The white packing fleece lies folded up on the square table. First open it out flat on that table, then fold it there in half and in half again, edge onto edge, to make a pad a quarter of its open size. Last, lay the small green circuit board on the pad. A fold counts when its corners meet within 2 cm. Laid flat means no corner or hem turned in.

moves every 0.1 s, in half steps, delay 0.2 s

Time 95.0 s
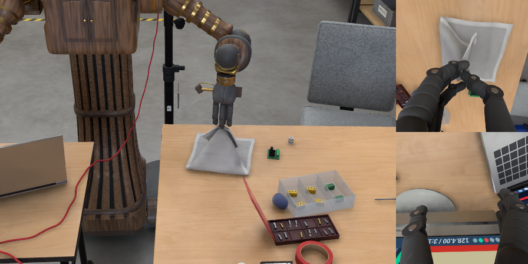C534 R306743549500600500600500507126t500425645i523574647m500574647r477574647e320702632 L528735618499600499516501599000t500507644i523503644m500489649r477502644e543699701

L506530548518500496500
L505524538514500497500
L503512523509500500500
hold
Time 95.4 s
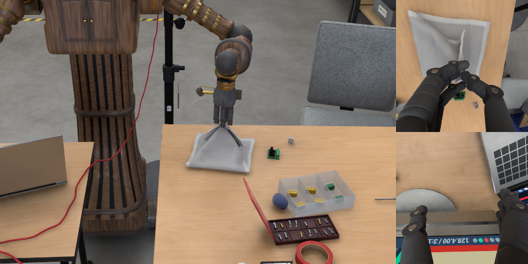C534 R306743549500600500600500507126t500425645i523574647m500574647r477574647e320702632 L529742629502599512516488598000t500507644i523503644m500489649r477502644e544698705

hold
L500500500
hold
L500500500
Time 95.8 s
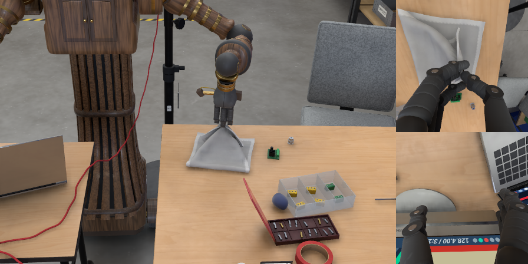C534 R306743549500600500600500507126t500425645i523574647m500574647r477574647e320702632 L529742630501599514516486598000t500507644i523503644m500489649r477502644e544698706

hold
hold
L502512513504500498500
L506524526508500498500
